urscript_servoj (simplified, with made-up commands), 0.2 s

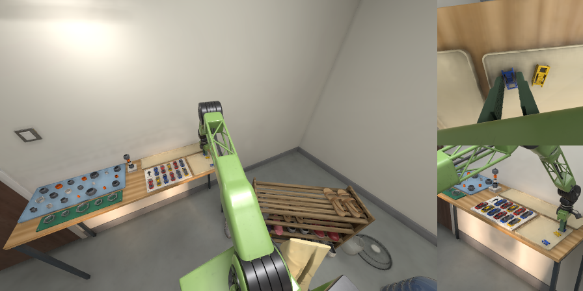R joints 12 69 73 0 38 -111, 1021 -210 10, 1 0 -100, -99 -16 -1, 25. Torso joints 816. Base. Camera 17 155 931, 71 -36 -61, -45 -89 0
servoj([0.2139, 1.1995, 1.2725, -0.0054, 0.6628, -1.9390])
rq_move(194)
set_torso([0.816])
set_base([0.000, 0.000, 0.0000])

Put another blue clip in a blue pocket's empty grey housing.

servoj([0.2133, 1.1989, 1.2735, -0.0058, 0.6617, -1.9384])
rq_move(218)
set_base([0.000, 0.000, 0.0001])
